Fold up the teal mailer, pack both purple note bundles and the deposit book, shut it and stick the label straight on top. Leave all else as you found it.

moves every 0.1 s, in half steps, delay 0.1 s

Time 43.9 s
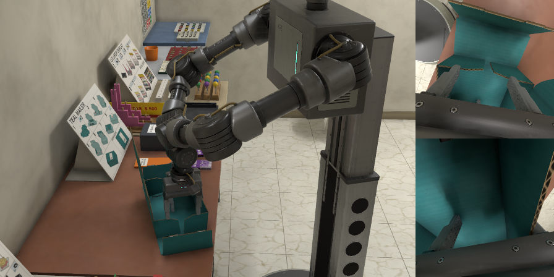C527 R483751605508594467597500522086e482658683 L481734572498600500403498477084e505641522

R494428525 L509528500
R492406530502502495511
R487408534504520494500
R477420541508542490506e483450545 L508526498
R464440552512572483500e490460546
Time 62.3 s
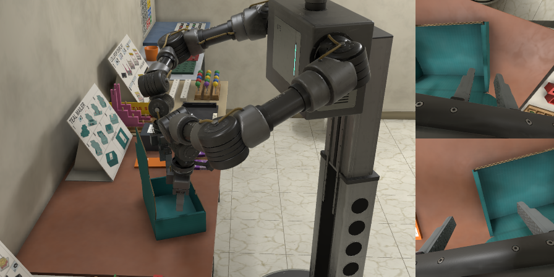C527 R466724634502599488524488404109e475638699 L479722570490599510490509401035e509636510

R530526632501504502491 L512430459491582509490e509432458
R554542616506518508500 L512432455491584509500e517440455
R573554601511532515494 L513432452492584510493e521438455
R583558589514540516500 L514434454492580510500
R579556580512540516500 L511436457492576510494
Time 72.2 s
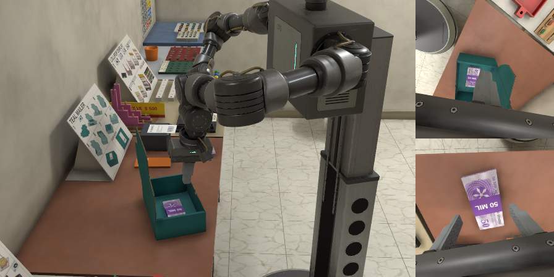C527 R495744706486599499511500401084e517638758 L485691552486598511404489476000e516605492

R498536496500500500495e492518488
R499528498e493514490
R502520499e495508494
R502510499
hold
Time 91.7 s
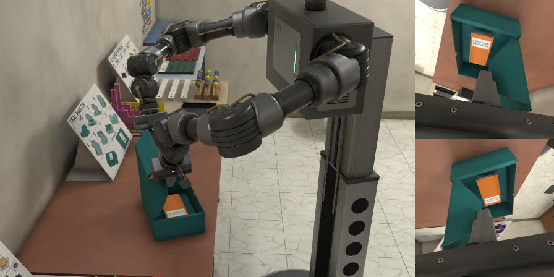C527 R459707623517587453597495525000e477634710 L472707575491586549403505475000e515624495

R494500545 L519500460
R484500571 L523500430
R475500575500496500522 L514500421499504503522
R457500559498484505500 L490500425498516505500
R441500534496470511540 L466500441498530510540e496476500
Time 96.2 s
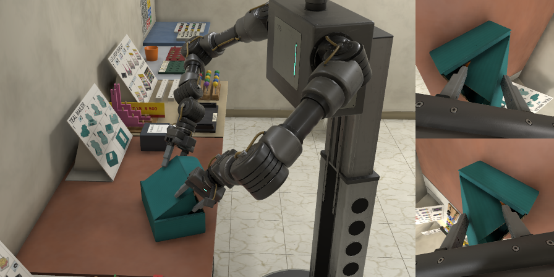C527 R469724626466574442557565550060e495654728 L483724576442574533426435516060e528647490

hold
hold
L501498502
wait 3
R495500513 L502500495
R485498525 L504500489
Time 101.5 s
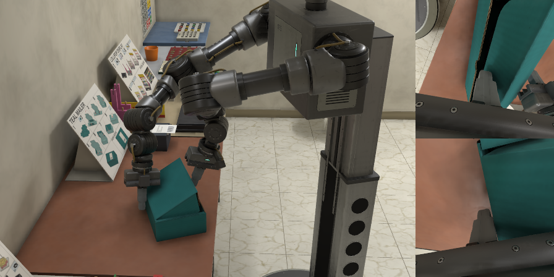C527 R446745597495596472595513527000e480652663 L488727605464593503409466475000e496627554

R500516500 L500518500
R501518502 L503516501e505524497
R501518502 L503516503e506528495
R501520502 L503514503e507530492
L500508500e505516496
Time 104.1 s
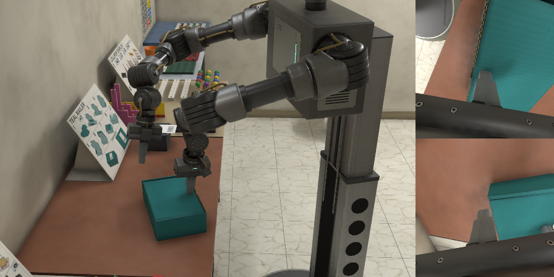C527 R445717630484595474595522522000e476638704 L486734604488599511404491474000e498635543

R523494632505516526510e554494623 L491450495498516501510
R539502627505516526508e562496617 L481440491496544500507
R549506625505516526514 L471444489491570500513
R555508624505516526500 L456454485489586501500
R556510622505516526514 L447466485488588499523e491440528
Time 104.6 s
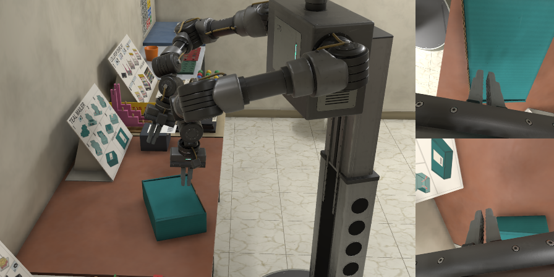C527 R452716663459590482590543510007e491637735 L482724602491599511400491501004e496624543

R553510614505516524500 L445478486490584498500e494450534
R549510607506516522507 L445484486491580500535e494458540
R548510599506514522500 L450488488493574499500
R544506592503512521500e615498568 L450486488493570499500
R540504592503512521500e608502552 L454488486494566501523e499490531
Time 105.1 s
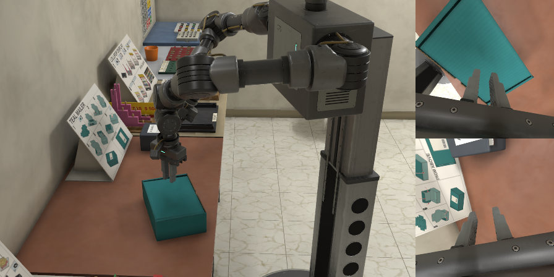C527 R465718690441580493580559501028e516636758 L469718599498600506426495567025e494613551

R538504593503512521500e589506536 L455490488494564501500e502508528
R538506593506512522500e565508523 L457492489494560501500e500518524
R536506589506512522503 L465492490494550501500e502512523
R532506584505512520500 L480496494496530502500e502508510
R526504565503508516500
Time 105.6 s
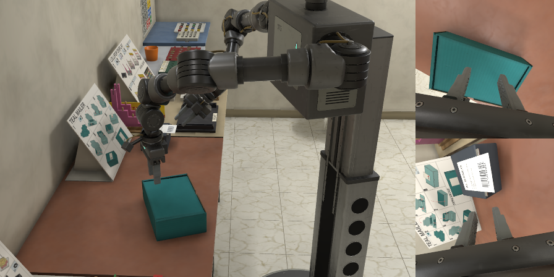C527 R476720713429570503570571496028e536636767 L458715596500600501469499595048e494613558

R514502535502504510500
hold
hold
hold
hold
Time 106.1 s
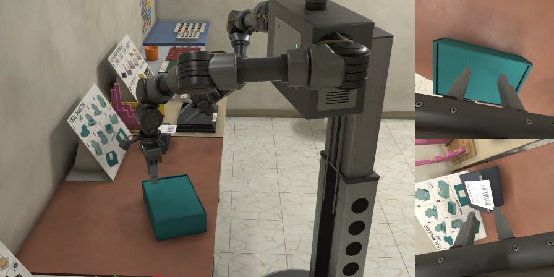C527 R479720722424565507564576495031e540637768 L457715596500600500474500596048e495614558

hold
hold
hold
R502498499
L501500497
R502498499
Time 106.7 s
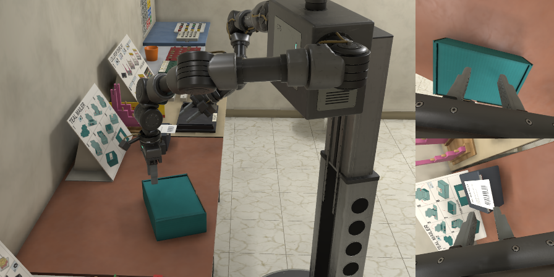C527 R479720722424565507564576495031e540637768 L457715596500600500473500596048e495614558

hold
hold
R497526503500500529500e522578477
R493552510504500556500e548642451
R485560516508502565500e563658436
R468548517506502557500e558628434
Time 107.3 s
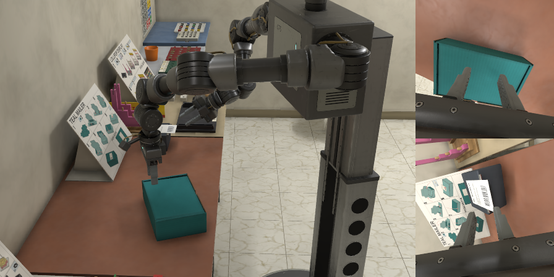C527 R478725722414551506551586495031e543650764 L457715596500600500473500596048e494614558

R453534513503502536500e538582449
R445518510503502516469e512540473
R458506504e498512490
R481502502
hold
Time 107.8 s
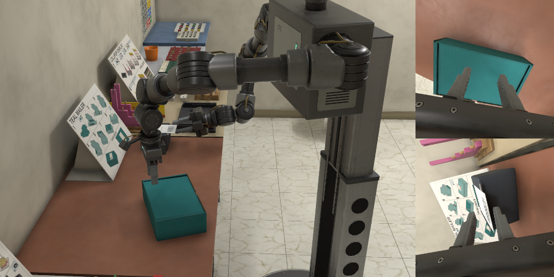C527 R468732725404525509525597498031e551668754 L457715596500600500473500596048e494614558

hold
hold
hold
hold
hold
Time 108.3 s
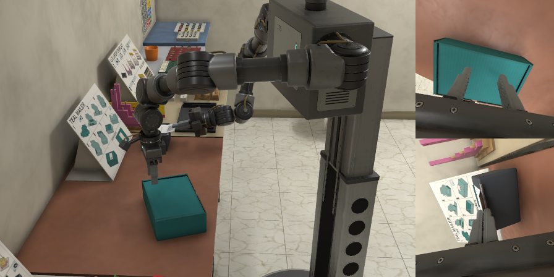C527 R467732725404525509525597498000e550668754 L457715596500600500473500596048e494614558

R504470498
R506436495
R509408476e520458533
R508402450500498500500e537482518
R507432411500496500500e542528485
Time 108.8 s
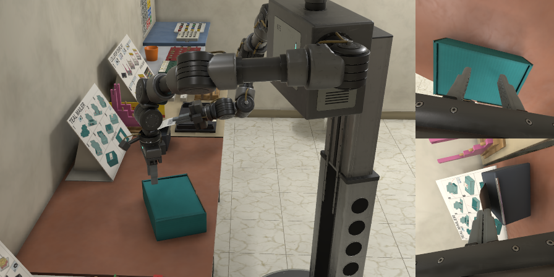C527 R468722724404526509526597498000e552662758 L457715596500600500473500596048e494614558

R508470378499492503500e540574449
R507496358499490503500e537596423
R506502356501488502500
R507502353500486500500
R508504355500484500500
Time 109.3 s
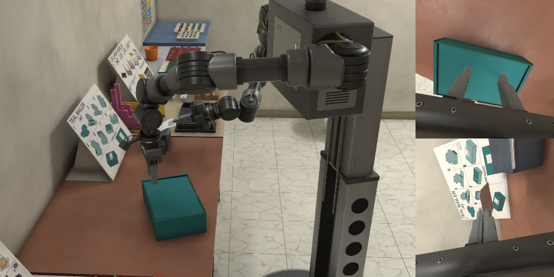C527 R470714695404526503526597499000e560678746 L457715596500600500473500596048e494614558

R508504355498484501500
R509504357498484501500
R509504357500484500500e492554402
R508504355500484500500e489548399
R508504355500484500500e490540397
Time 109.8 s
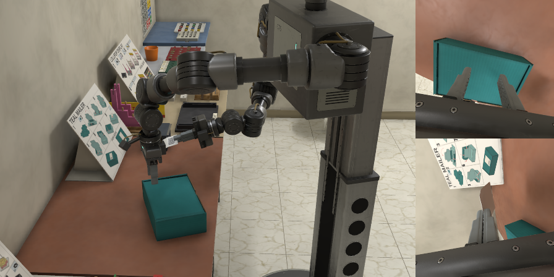C527 R472715659404526491526597502000e561694722 L457715596500600500473500596048e494614558

R509504357500486500500e493534398
R514506359500486500500
R521508358500486500500
R526510369500488500500
R528512384
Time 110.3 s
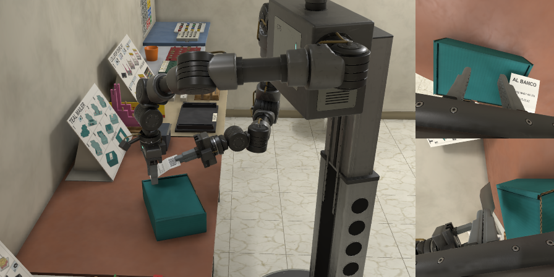C527 R475716623406526479525597506000e560703695 L457715596500600500473500596048e494614558

R526510409500496500500
R519506432e506500440
R510504465e499500470
R503502488e498500490
hold
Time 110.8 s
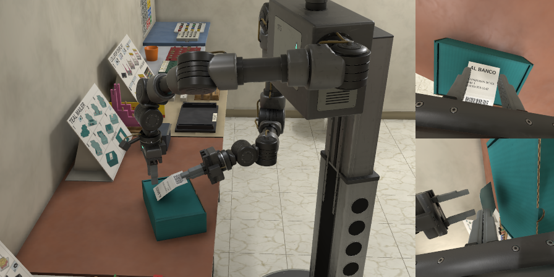C527 R480718602406525476524597507000e562704677 L457715596500600500473500596048e494614558

hold
hold
hold
hold
R501500502
hold
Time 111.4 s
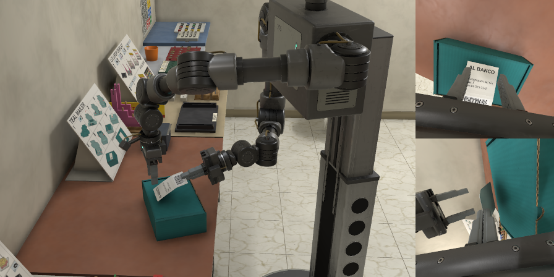C527 R480718602406526476525597507000e562704677 L457715596500600500473500596048e494614558

R501500502
hold
hold
R500512500 L503520501
R500522500 L508542503e503540503
R501530502 L511558504500502500500e503558507
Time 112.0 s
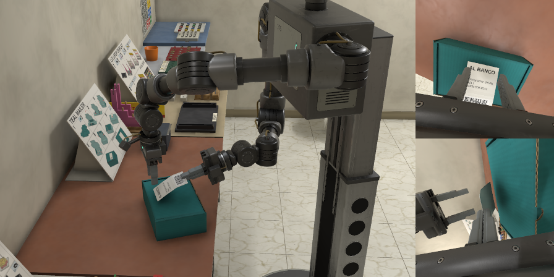C527 R480719602406526476525597507000e562704677 L457716596500600500473500596048e495614558

R503530501 L511558504e506552508
R505530502 L511552504500502500500
R509530500 L508540503
R510530502 L504530500
R508528503499500498510 L503524501
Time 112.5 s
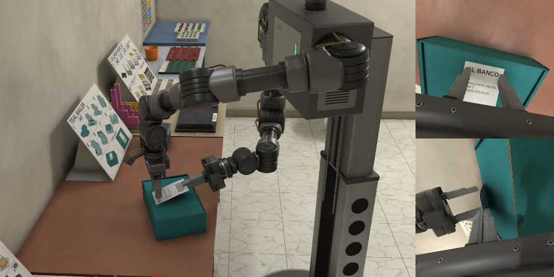C527 R481727602406525476525597507000e563704677 L460729597500600500475500597048e496626560

R505518502499500498509 L500520500
L500516500
L500510500
hold
hold
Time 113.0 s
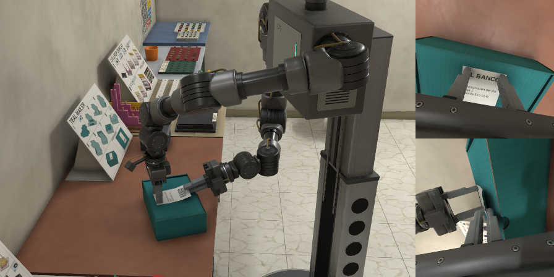C527 R482730603407526476525597506008e564704677 L460734597500600500475500597048e497629562

hold
hold
hold
R526498508 L500506500
R552494518
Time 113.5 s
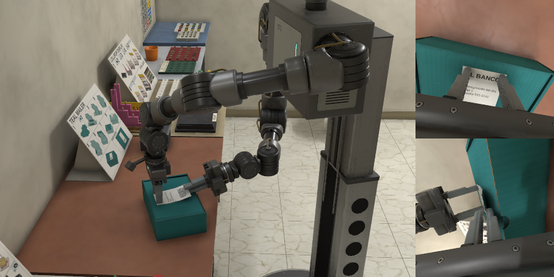C527 R482730603407526476525597506008e564704677 L460734597500600500475500597048e497629562

R561488531 L500498500
R550482541500500500507 L505492502
R539480550 L530492508
R534480555501500502520e518494558 L551498514
R528480560 L544506510
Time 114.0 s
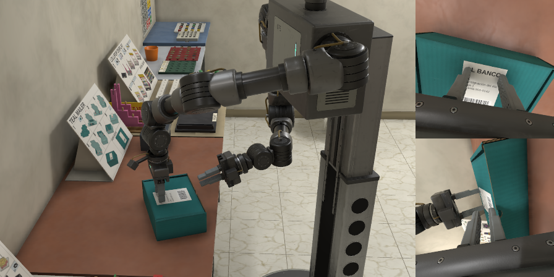C527 R495727612407526475526596506022e573703686 L463733598500600500475500597048e497628560

R520480563500500500512 L520510504
R512480565 L503510501
R508480565500500500510
R503482560 L498498501
R502486552 L503492503
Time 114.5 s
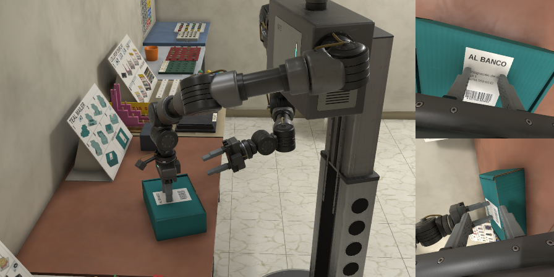C527 R499722628407526475526596507050e576700702 L468734599500600500475500597048e496629558

R501492530 L531492510
R501496513 L558498515
L549506511
L521510503
L503510501
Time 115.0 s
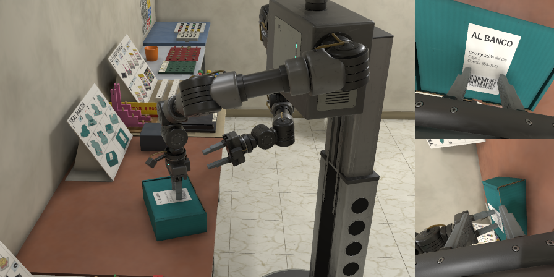C527 R500720633407526475525597507050e576698710 L476734601500600500475500597048e496629555

hold
L500498500
L505490502
L530492508
L553498515
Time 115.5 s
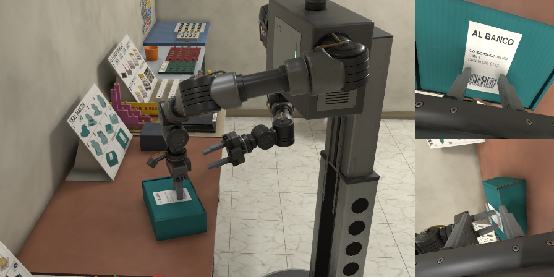C527 R499720633407526475525597507050e576698709 L477733601500600500475500597048e496629555

L545508512
L522512505
L504512500
hold
hold
L497478497
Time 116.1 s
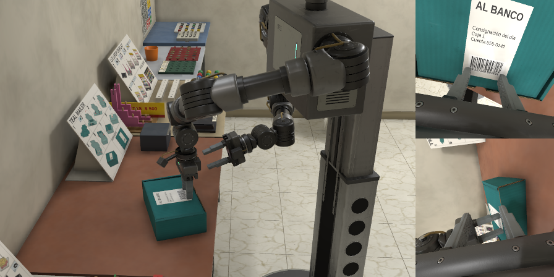C527 R500720633407526475525597507050e576698709 L484734603500600500475500597048e497630555

L493446494500500500506
L484416490
L479404483500500500516
L469402475
L462408469499500498506
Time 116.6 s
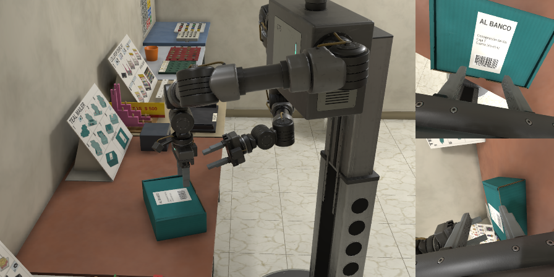C527 R499720633407526475525597507050e576698709 L481718601499600500475500597064e495620551

L462422471
L468438477
L483466486
L493486494
hold
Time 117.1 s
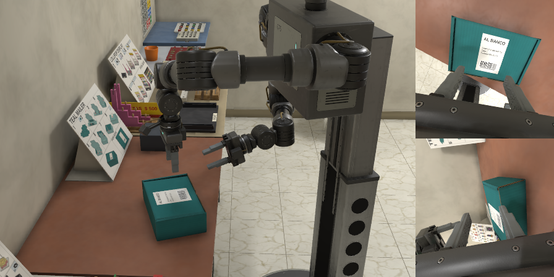C527 R499720633407526475525597507050e576698709 L473703595500600500475500597070e495607545

hold
hold
hold
hold
hold
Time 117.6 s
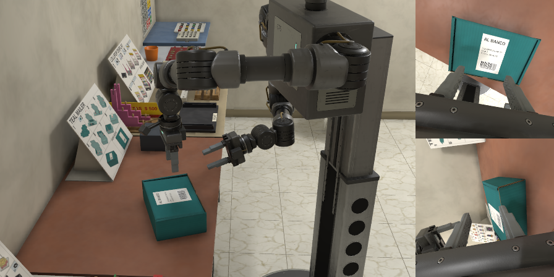C527 R499720633407526475525597507050e576698709 L473703595500600500475500597070e495607545

hold
hold
hold
hold
hold
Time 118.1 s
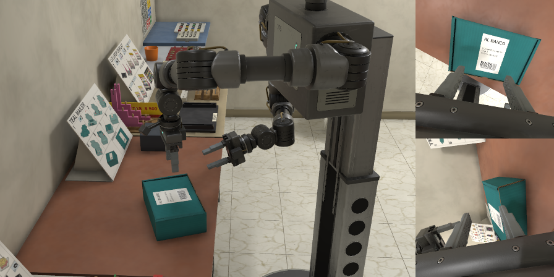C527 R499720633407526475525597507050e576698709 L473703595500600500475500597070e495607545

done
